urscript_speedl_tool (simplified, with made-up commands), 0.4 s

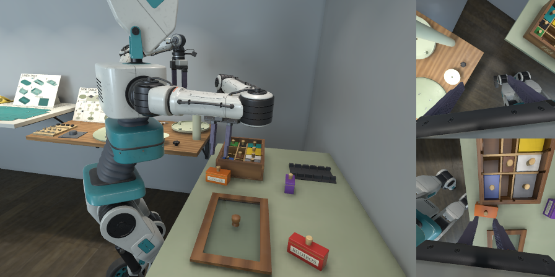R 48 360 896, -6 98 -16, 93 0 -37, 42. L -152 205 1389, 0 100 0, 46 0 -89, 128. Camera 480, 1 32 95, 100 -2 0

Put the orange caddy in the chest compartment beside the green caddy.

right: speedl(in_tool([0.008, 0.000, 0.047, 0.00, 0.00, 0.00]), a=5)
right: rq_move(171)
left: speedl(in_tool([0.000, 0.000, 0.000, 0.00, 0.00, 0.00]), a=5)
left: rq_move(0)
